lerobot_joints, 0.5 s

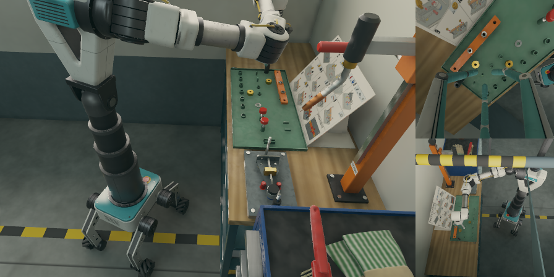R joints 64 57 -61 87 74 -95 -101, 604 -462 924, 0 -2 -100, -58 81 -2, 38, tips 0 -26 200, 22 13 200, -22 13 200. Torso joints 398. Base. Camera -539 -660 1583, 63 27 -72, 41 -91 2
{"j1.pos": 63.6, "j2.pos": 57.3, "j3.pos": -60.7, "j4.pos": 86.7, "j5.pos": 73.6, "j6.pos": -95.1, "j7.pos": -100.6, "grip.pos": 22, "thumb_x.pos": 0.0, "thumb_y.pos": -25.6, "thumb_z.pos": 199.9, "index_x.pos": 21.9, "index_y.pos": 12.8, "index_z.pos": 199.7, "middle_x.pos": -22.3, "middle_y.pos": 13.0, "middle_z.pos": 199.7, "t1.pos": 398.2, "forward.pos": 0.0, "left.pos": 0.0, "turn_left.pos": 0.0}

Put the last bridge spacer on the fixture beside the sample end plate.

{"j1.pos": 72.2, "j2.pos": 33.2, "j3.pos": -66.7, "j4.pos": 46.9, "j5.pos": 63.8, "j6.pos": -88.2, "j7.pos": -111.1, "grip.pos": 22, "thumb_x.pos": 0.0, "thumb_y.pos": -25.6, "thumb_z.pos": 199.9, "index_x.pos": 21.9, "index_y.pos": 12.9, "index_z.pos": 199.6, "middle_x.pos": -21.7, "middle_y.pos": 12.8, "middle_z.pos": 199.6, "t1.pos": 398.2, "forward.pos": 0.0, "left.pos": -0.1, "turn_left.pos": 0.0}
